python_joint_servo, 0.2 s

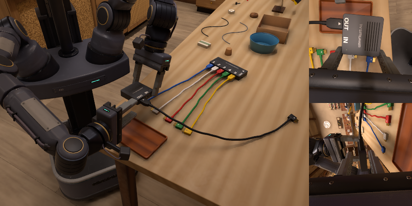R joints 1 81 31 37 27 95 -15, 553 85 120, -53 84 -14, 6 -13 -99, 34. L joints 22 21 28 107 -14 45 -55, 462 165 108, 17 -34 -92, -92 -40 -2, 74. Torso joints 435. Camera 1076 -88 616, -68 32 -66, 43 90 -1
right.servo_j([0.024, 1.412, 0.543, 0.639, 0.471, 1.664, -0.259])
right.gripper.move(0.034)
left.servo_j([0.377, 0.362, 0.488, 1.874, -0.248, 0.782, -0.963])
left.gripper.move(0.074)
torso.move(0.435)

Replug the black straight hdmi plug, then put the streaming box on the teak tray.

right.servo_j([0.016, 1.467, 0.560, 0.581, 0.487, 1.689, -0.277])
left.servo_j([0.389, 0.356, 0.498, 1.881, -0.236, 0.788, -0.992])
left.gripper.move(0.055)
